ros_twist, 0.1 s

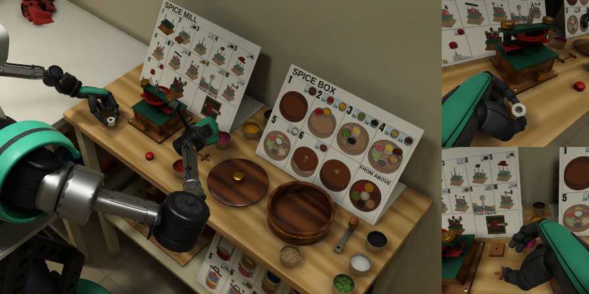R 545 -118 125, 17 66 -73, 97 -25 1, 34, tips 15 22 124, 24 71 126, 7 71 125, -10 40 66, -21 39 59. L 464 184 36, -15 -64 -76, -97 24 -2, 10, tips 16 -29 124, 16 -64 125, 6 -44 68, -10 -40 60, -21 -40 54. Base. Camera -247 -918 1231, 52 46 -72, 66 -75 0

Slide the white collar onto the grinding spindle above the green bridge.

right_twist: {linear: {x: 0.000, y: 0.000, z: 0.000}, angular: {x: 0.00, y: 0.00, z: 0.00}}
right_gripper: {position: 0.034}
right_thumb: {thumb_x: 0.000, thumb_y: 0.000, thumb_z: 0.000}
right_index: {index_x: 0.000, index_y: 0.000, index_z: 0.000}
right_middle: {middle_x: 0.000, middle_y: 0.000, middle_z: 0.000}
right_ring: {ring_x: 0.000, ring_y: 0.000, ring_z: 0.000}
right_little: {little_x: 0.000, little_y: 0.000, little_z: 0.000}
left_twist: {linear: {x: 0.000, y: 0.000, z: 0.000}, angular: {x: 0.00, y: 0.00, z: 0.00}}
left_gripper: {position: 0.000}
left_thumb: {thumb_x: 0.000, thumb_y: 0.000, thumb_z: 0.000}
left_index: {index_x: 0.000, index_y: 0.000, index_z: 0.000}
left_middle: {middle_x: 0.000, middle_y: 0.000, middle_z: -0.019}
left_ring: {ring_x: 0.001, ring_y: -0.009, ring_z: -0.026}
left_little: {little_x: -0.004, little_y: -0.011, little_z: -0.020}
cmd_vel: {linear: {x: 0.000, y: 0.000}, angular: {z: 0.00}}
